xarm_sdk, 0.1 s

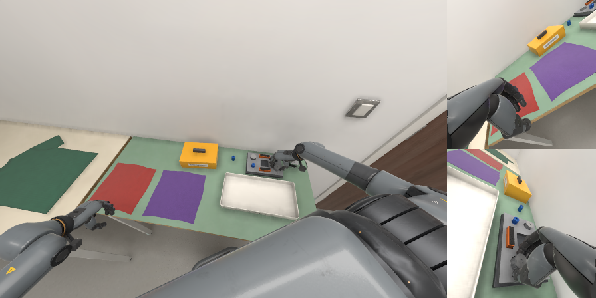R 424 -464 40, -5 2 -100, 85 52 -3, 25, tips 16 26 123, 25 67 124, 6 66 124, -14 43 57. L 428 333 131, 0 0 -100, -90 43 0, 24, tips 17 -26 123, 25 -67 124, 6 -67 124, -13 -41 66. Base. Camera 120 -27 739, 59 -23 -78, -36 -93 0
right.set_servo_cartesian([423.6, -464.2, 39.9, -178.2, -2.6, 121.4])
right.set_gripper_position(218)
right.move_thumb(15.8, 25.5, 123.1)
right.move_index(25.4, 67.3, 124.2)
right.move_middle(5.6, 66.0, 123.6)
right.move_ring(-13.6, 42.8, 56.5)
left.set_servo_cartesian([428.2, 333.2, 131.0, 179.8, 0.2, -115.3])
left.set_gripper_position(215)
left.move_thumb(17.1, -26.2, 123.1)
left.move_index(25.4, -67.3, 124.3)
left.move_middle(5.6, -66.8, 124.3)
left.move_ring(-13.2, -40.7, 66.5)
base.move(0.0, 0.0, 0.0)

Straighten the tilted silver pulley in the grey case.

right.set_servo_cartesian([423.6, -464.2, 38.5, -178.1, -2.6, 121.4])
right.set_gripper_position(270)
right.move_thumb(15.8, 22.5, 122.6)
right.move_index(25.9, 72.3, 124.2)
right.move_middle(5.6, 71.0, 124.1)
right.move_ring(-13.3, 42.0, 57.2)
left.set_servo_cartesian([428.3, 333.2, 131.0, 179.8, 0.2, -115.3])
left.set_gripper_position(220)
left.move_thumb(17.1, -26.0, 123.1)
left.move_ring(-13.3, -40.6, 65.9)
